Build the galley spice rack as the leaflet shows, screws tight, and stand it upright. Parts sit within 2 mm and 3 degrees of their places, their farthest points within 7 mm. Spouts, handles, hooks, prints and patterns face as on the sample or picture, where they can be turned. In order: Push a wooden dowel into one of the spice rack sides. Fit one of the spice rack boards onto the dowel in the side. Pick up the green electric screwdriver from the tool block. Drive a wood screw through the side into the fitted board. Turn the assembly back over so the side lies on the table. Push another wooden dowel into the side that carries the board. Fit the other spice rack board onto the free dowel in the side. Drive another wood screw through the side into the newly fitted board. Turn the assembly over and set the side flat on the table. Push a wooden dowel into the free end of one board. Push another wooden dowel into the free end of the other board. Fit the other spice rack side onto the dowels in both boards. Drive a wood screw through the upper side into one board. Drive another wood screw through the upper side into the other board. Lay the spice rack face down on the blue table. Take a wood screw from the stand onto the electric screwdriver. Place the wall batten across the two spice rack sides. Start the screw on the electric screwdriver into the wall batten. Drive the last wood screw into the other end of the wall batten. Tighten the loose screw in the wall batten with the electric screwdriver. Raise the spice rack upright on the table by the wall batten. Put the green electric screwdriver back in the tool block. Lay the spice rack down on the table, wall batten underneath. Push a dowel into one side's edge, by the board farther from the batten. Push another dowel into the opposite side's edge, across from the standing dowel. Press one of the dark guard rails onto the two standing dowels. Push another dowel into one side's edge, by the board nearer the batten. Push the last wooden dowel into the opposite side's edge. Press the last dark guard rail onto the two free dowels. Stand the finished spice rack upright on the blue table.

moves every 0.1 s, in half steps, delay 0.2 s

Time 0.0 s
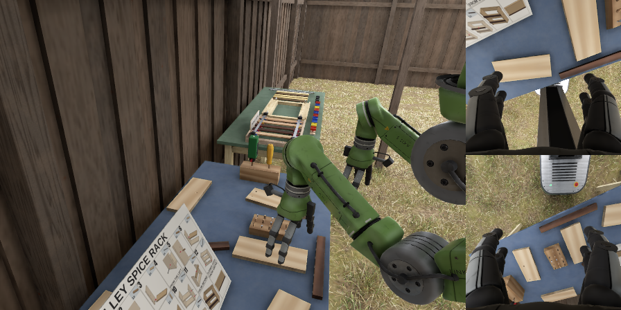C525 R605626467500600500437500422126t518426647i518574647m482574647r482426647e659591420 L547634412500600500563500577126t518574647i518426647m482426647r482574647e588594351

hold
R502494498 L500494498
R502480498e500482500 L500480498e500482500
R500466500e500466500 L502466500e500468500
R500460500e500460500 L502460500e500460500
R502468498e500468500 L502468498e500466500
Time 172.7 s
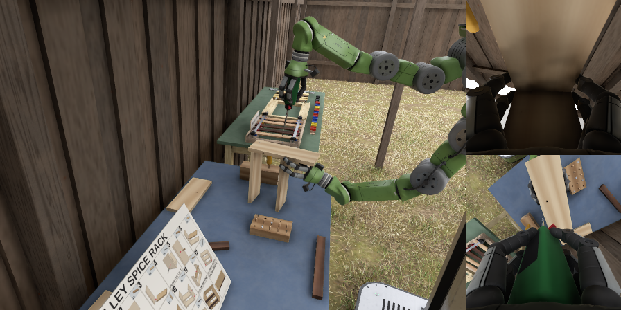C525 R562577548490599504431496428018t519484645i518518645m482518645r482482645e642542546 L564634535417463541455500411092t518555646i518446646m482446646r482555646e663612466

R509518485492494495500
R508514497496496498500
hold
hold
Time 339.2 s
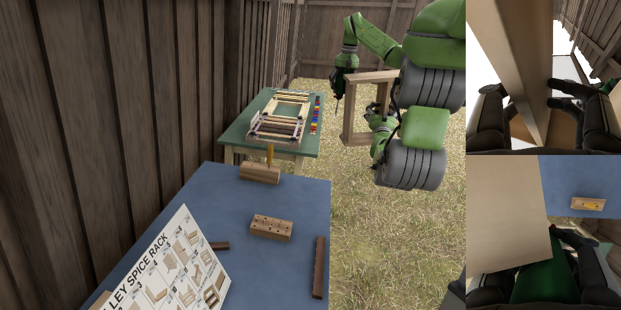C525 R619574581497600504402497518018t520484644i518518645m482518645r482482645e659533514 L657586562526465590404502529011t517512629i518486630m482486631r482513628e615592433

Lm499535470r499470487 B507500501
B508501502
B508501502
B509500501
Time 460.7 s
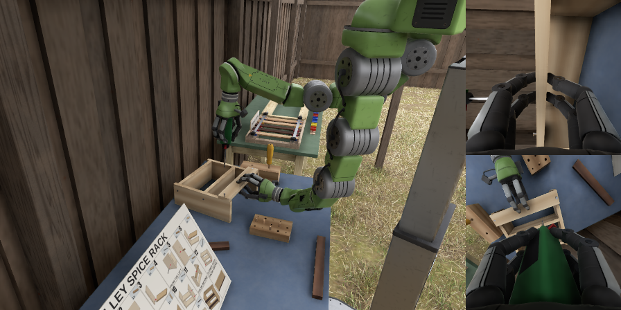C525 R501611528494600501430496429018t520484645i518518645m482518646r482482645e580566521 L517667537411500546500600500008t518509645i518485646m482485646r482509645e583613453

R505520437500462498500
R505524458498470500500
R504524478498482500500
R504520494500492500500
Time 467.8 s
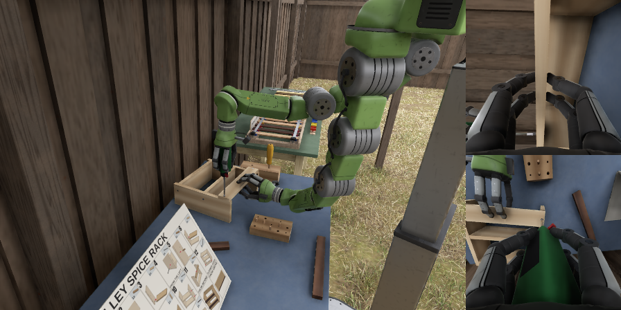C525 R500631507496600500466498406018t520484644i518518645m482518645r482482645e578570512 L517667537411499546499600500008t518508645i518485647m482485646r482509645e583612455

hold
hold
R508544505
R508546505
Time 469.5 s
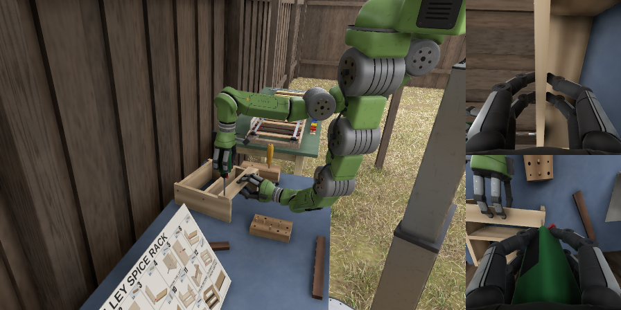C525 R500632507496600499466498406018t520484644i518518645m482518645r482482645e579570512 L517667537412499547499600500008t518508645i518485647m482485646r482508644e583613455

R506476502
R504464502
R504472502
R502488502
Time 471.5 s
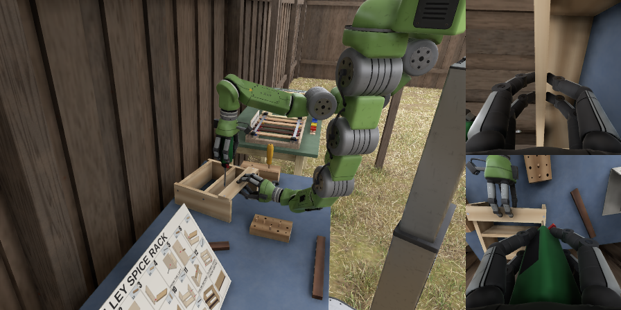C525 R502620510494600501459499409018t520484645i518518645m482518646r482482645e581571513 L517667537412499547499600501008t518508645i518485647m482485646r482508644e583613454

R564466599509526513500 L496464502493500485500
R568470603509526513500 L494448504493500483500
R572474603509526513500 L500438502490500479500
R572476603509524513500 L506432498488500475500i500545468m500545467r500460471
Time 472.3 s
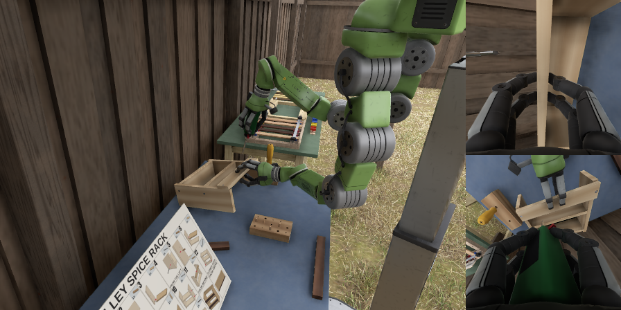C525 R526607549477596517430496429018t520484645i518518645m482518646r482482645e606584524 L517652536415528545525596487008t518510645i518486646m482486646r482510645e587610437

R576472600507524508500 L519440492484500469500
R578472598507526508500e538498523 L517446493484498469500
R580470596507526508500 L513450493484498469500
R579470594504524506500 L508454495484500469500
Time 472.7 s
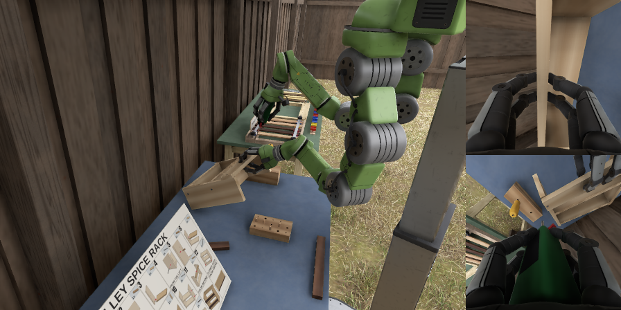C525 R540601570474593525419493442018t520484645i518518645m482518646r482482645e615587530 L520640535424551540545586476008t518510645i518486646m482486646r482510645e587606435

R579468592504524506500 L500460500483500467500
R581466592504526506500 L490466505483498467500
R583466590504526506500 L475472510483498467500
R585466586504524506500 L461474517484500469500
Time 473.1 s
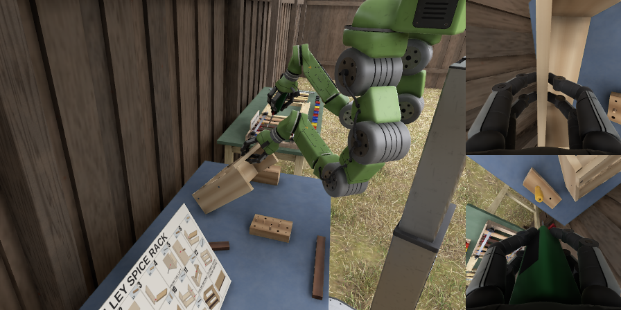C525 R557595591474591532410490457018t520484645i518518645m482518646r482482645e622586535 L523631534439572533564570467008t518510645i518486646m482486646r482510645e585602442

R586466580505524508500 L448480524484500469500
R588466573503524508500 L440484529483500467500t500468478m500544468r500459469
R583468562502522506500 L436492531483500467500
R576472550502520506500 L434498531486500471500
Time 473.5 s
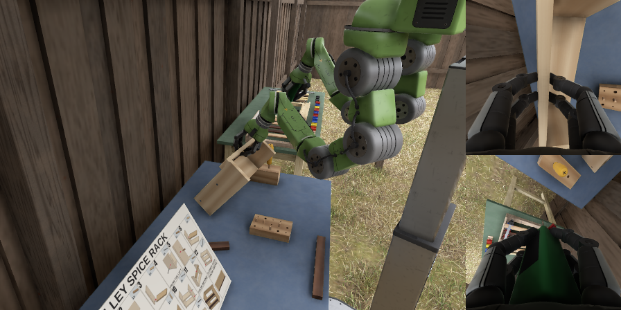C525 R574589610476589539405486473018t520484645i518518645m482518646r482482645e627585542 L515627538457587523577549460008t518510645i518486646m482487645r482510645e576596458

R563476539502516506500 L438506529488500473500
R552480530500514504500 L442514527488500473500
R540484521500510502500 L450518524488500477500
R529488516500508502500 L457524519488500479500i500544470m500544469
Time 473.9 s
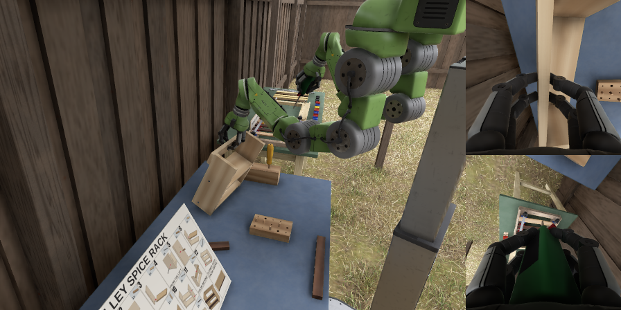C525 R589584621477587543403481485018t520484645i518518645m482518646r482482645e632583547 L503625544474595515585530456008t518510645i518486646m482486645r482510645e560584476

R517490507 L465526515490500481500
L471528512491500483500
L479528510493500487500
L484528505493500488500
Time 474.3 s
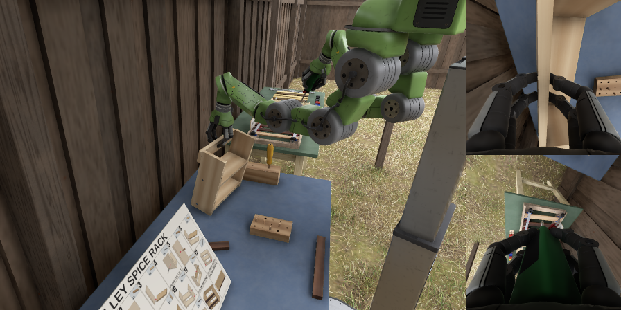C525 R597581626477587545403479492018t520484645i518518645m482518646r482482645e634582549 L492626550489599507588513455008t518510645i518486646m482486645r482510645e546572487

L492528503495500490500
L498526498495500492500
L506524496
L510522493498500496500
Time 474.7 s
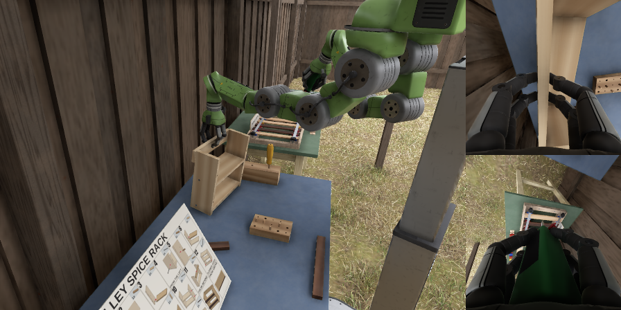C525 R597581626478587545403479492018t520484645i518518645m482518646r482482645e634582549 L486628553498600503589503454008t518509645i518486646m482486645r482510645e538563493

hold
hold
hold
hold
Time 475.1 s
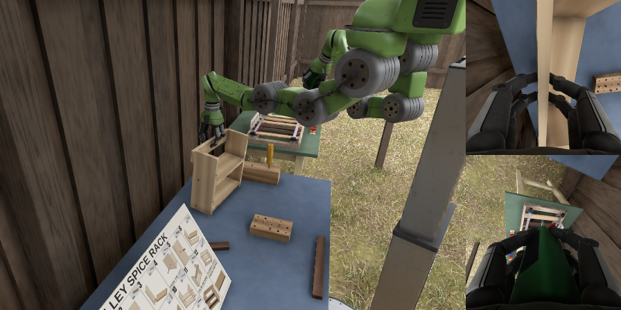C525 R597581626478587545403479492018t520484645i518518645m482518646r482482645e634582549 L485628554500600502589501454008t518510645i518486646m482486645r482510645e537561494

R500496496
R500496494
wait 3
L508512495t500482490i500525488m500525488r500476487
L504504498500500498500t500499500i500501500m500501500r500499500
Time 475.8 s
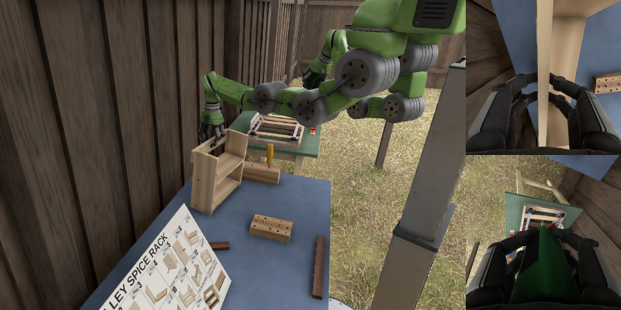C525 R597581625478587545403479492018t520484645i518518645m482518646r482482645e634582549 L485628554499600502589502454008t518510645i518486646m482486645r482510645e537561494

L504502500t500501500i500499500m500499500r500501500
Lt500502500i500499500r500501500
L506502498t500502499i500500499m500500499r500501499
Lt500502500i500499500m500499500r500502500
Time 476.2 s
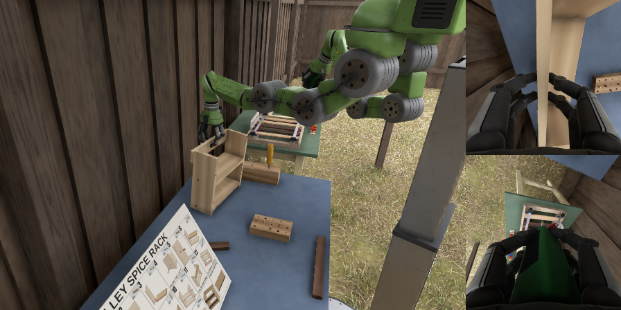C525 R596581625478587545403479492018t520484645i518518645m482518646r482482645e634582549 L484628554500600502589501454012t518511646i518483647m482484646r482511646e537561495

Lt500509500i500493499m500492500r500510500
Lt500512501i500490500m500488500r500512501
Li500490499m500488500r500511501
Lm500492500
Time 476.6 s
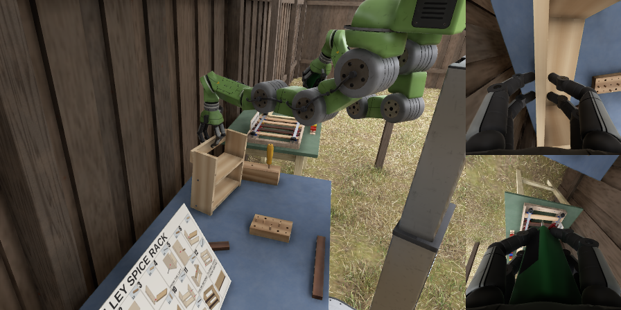C525 R597581625478587545403479492018t520484645i518518645m482518646r482482645e634582549 L485628554500600502589501454023t518517646i518478647m482478646r482517646e536561495

Li500498499m500496500
Lt500501500i500501499m500499500
Li500504499m500501500
Li500506500m500503500
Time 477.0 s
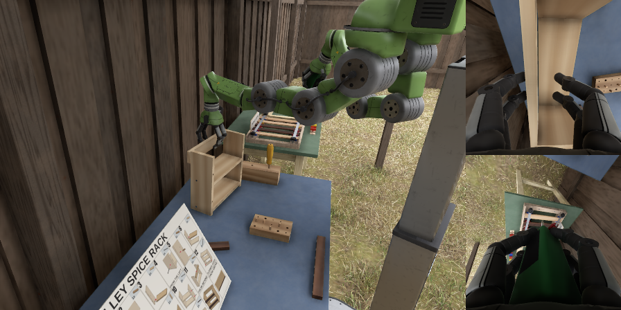C525 R596581625478587544403479492018t520484645i518518645m482518646r482482645e634582549 L485628554500600502589500454042t518525646i518467646m482467647r482525646e537561495

Li500507500m500504500
Li500508500m500505500
Li500508499m500505500
Li500508499m500505500
hold
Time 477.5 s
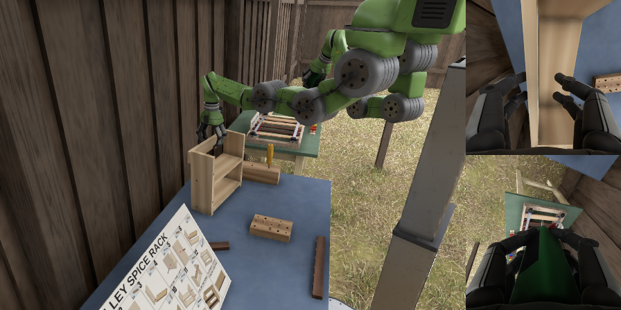C525 R597581625478587545403479492018t520484645i518518645m482518646r482482645e634582549 L485628554500600502589501454040t518525646i518469647m482468647r482525647e537561495

Li500506499
Li500506499m500503499
hold
hold
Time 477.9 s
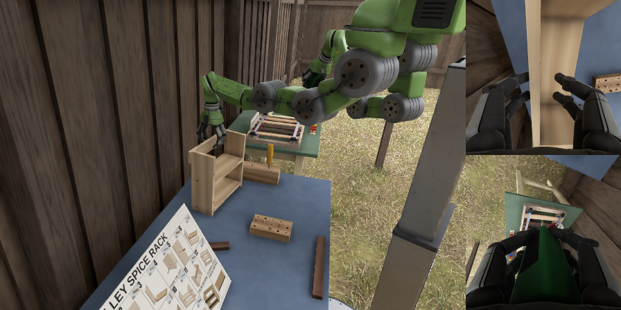C525 R597581625478587545403479492018t520484645i518518645m482518646r482482645e634582549 L485628554500600502589501454036t518525646i518473647m482472647r482525647e537561495

Lm500501500
hold
hold
Ri500458474 Lm500500501
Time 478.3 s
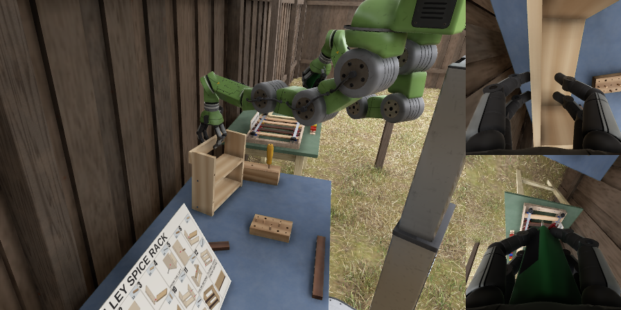C525 R597581625478587545403479492018t520484645i518518645m482518646r482482645e634582549 L485628554500600502589501454035t518525646i518474646m482474646r482525647e537561495

Li500503499
Lm500499500
hold
hold
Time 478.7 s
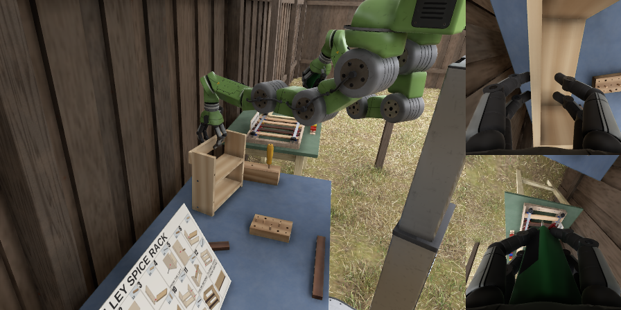C525 R597581625478587545403479492018t520484645i518518645m482518646r482482645e634582549 L485628554500600502589501454035t518525646i518474646m482473647r482525647e537561495

Li500503500
hold
hold
hold
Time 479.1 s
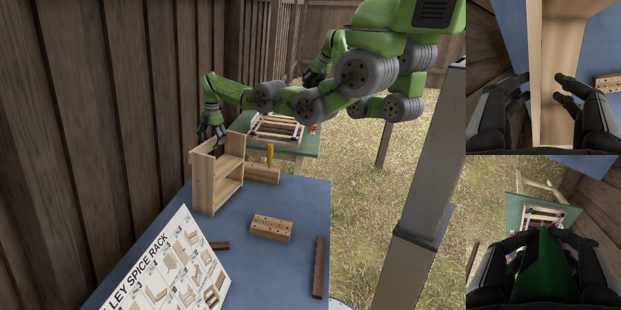C525 R597581625478587545403479492018t520484645i518518645m482518646r482482645e634582549 L485629554500600502589501454036t518525646i518474647m482472647r482525647e537561495

hold
Li500505499
hold
Li500505498
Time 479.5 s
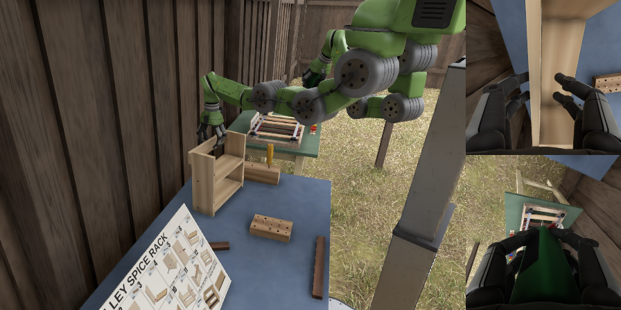C525 R597581625478587545403479492018t520484645i518518645m482518646r482482645e634582549 L485629554500600502589501454036t518525646i518473647m482472647r482525647e537561495

hold
hold
Lm500501500
Lm500502500
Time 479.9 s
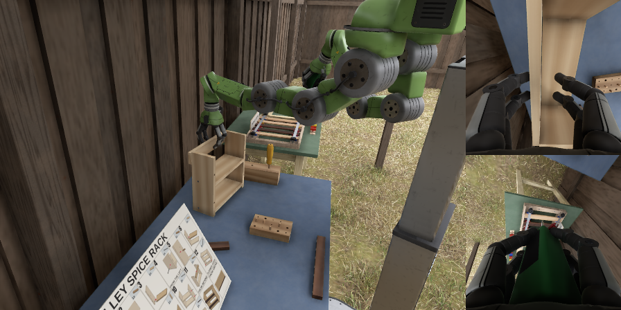C525 R597581625478587545403479492018t520484645i518518645m482518646r482482645e634582549 L485629554500600502589501454035t518525646i518474647m482472647r482525647e537561495

hold
Lm500502500
hold
R492504495500498498500 L502488498
R475518492500496498500 L498472500m500502500
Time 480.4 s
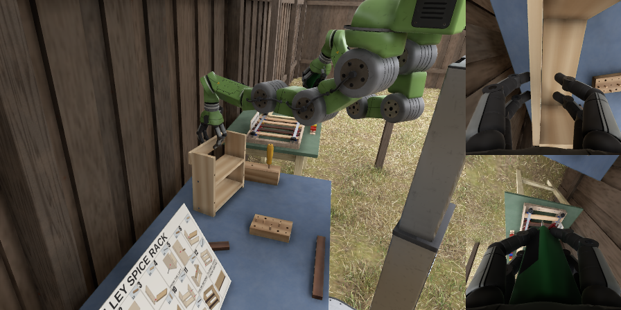C525 R597581625478587545403479492018t520484645i518518645m482518646r482482645e634582549 L485628554500600502589501454035t518525646i518474646m482473647r482525647e537561495

R457534487500494496500e483514491 L490452505i500503500
R441546485500490496500 L484436505m500501500
R426556476498486494500 L476438476500492500500i500499501
R413562467493484490500 L469456432500480500500i500498501
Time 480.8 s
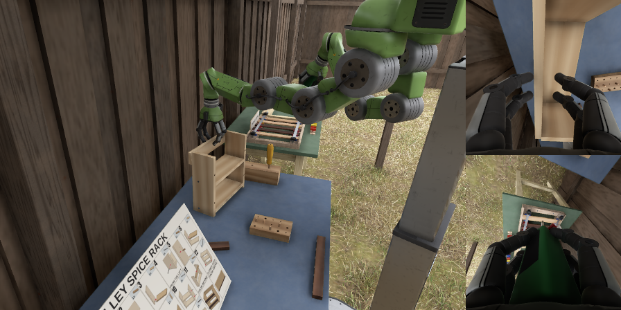C525 R592585625478587544402481490018t520484645i518518645m482518646r482482645e632584548 L484623555500600502589501454032t518525646i518477646m482475647r482525647e536557496

R404566457489482489500 L464474398500474500500
R400566450485480489500 L463480382500474500500i500498500e493524436
R399564444483480487500 L465482378500476498500e493522436
R401564443481480487500 L467482380500476498500e493516438
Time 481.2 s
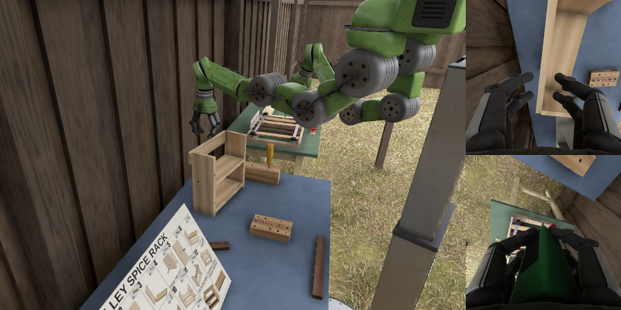C525 R574599619480591537403486480018t520484645i518518645m482518646r482482645e626587546 L477614545500600502594501465033t518525646i518476647m482475647r482525647e534555489

R404562445481480487500 L467482382498478500500
R406564447481480485500 L469484380498478500500
R412560449483480487500 L469484382498478500500
R420556452483482489500 L471484386500478500500
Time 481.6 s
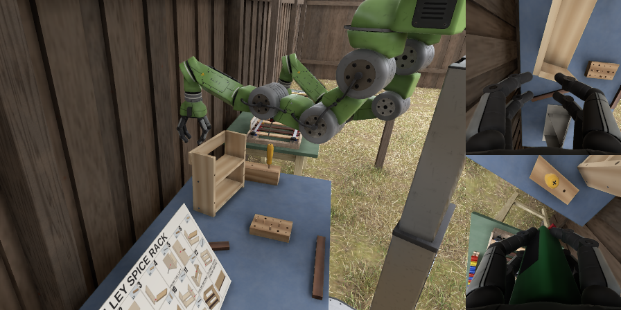C525 R553614608485596522406493467018t520484645i518518645m482518646r482482645e615586547 L470610520499600503598501481035t518525646i518475646m482475647r482525647e534559475

R435550461483484489500 L474486394500480500500
R452544470485486489500 L479486405498484500500
R470538480489488493500 L484486421498486500500
R489534491494492496500 L487488435500488500500
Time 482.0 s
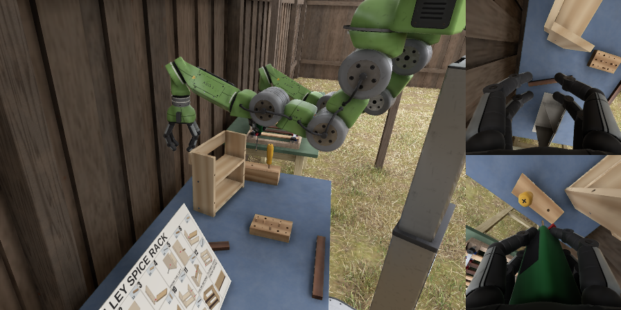C525 R537626599492599509410497457018t520484645i518518645m482518646r482482645e602581549 L463607499499600503600502495035t518525646i518475646m482475647r482525647e533559463

R500522498e494496504 L492490448500490500500e490504481
L495492460498492502500
L500494476
hold
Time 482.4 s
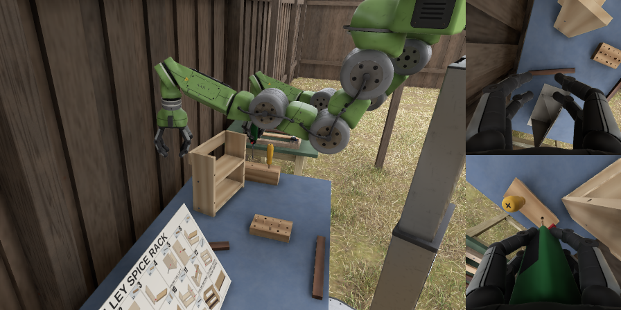C525 R531635595498600502413499451018t520484645i518518645m482518646r482482645e597579551 L459605482498600503600501506035t518525646i518474646m482475647r482525647e532559457

L502498498500500500500
L502498502
hold
R504496500
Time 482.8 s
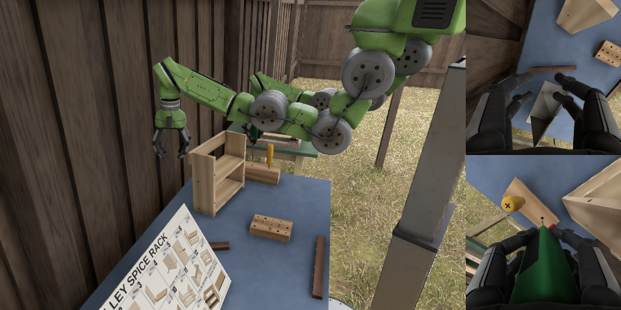C525 R531635595497600502413499451018t520484645i518518645m482518646r482482645e598579551 L458605479498600502600502507035t518525646i518474646m482475647r482525647e532560456

hold
R508496501 L508500499
R508494501
L506500502
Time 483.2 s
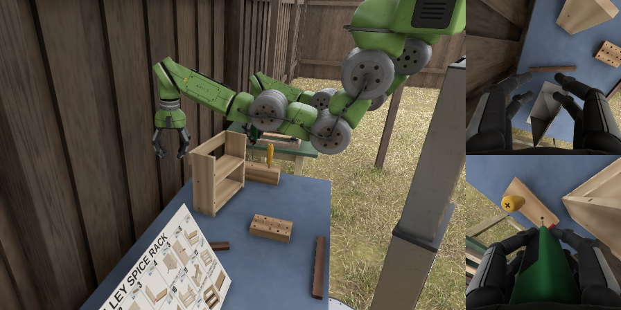C525 R531635595497600502413499451018t520484645i518518645m482518646r482482645e598579551 L458605479498600502600502507035t518525646i518474646m482475647r482525647e532559456

hold
L504498500
hold
R504502500
R504512500498500500500
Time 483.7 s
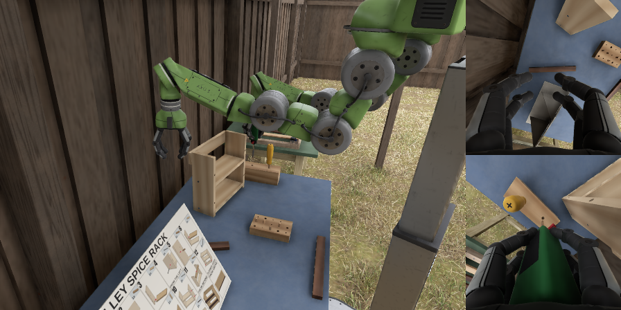C525 R532635595497600502413499451018t520484645i518518645m482518646r482482645e598579551 L459605479498600502600502507035t518525646i518474646m482475647r482525647e533560456

R502520500
R502524500
R502524500
R504522500
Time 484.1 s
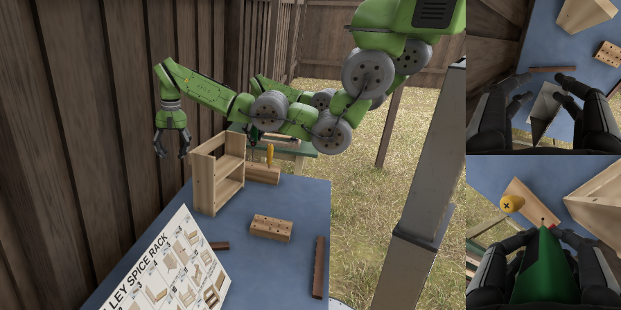C525 R532639596497600501413498451018t520484645i518518645m482518646r482482645e598579551 L459605479498600502600502507035t518525646i518474646m482475647r482525647e533560456

R504516500
R504512498
R502504500
R504500498
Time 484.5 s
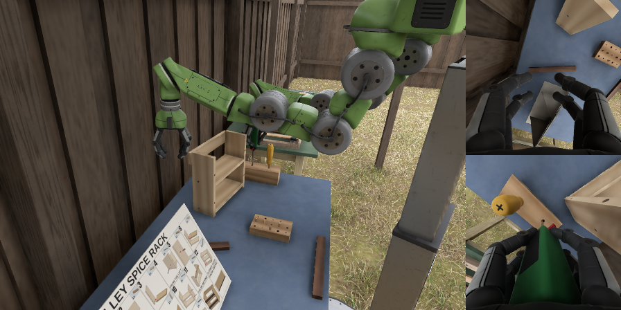C525 R532643596498600501413498451018t520484645i518518645m482518646r482482645e598581551 L459605479498600502600502507035t518525646i518474646m482475647r482525647e533560456

hold
hold
R504500500
R504514500
